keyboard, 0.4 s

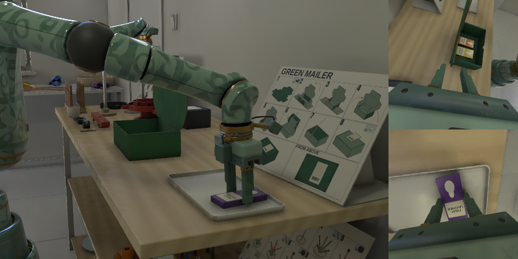R 95 310 874, 6 100 3, 48 0 -88, 49. L -154 112 1553, 24 76 -60, -92 -2 -40, 35. Base. Camera 332, 0 19 98, 100 0 0

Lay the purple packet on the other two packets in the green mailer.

R> a30 r37 w42 e1 x10
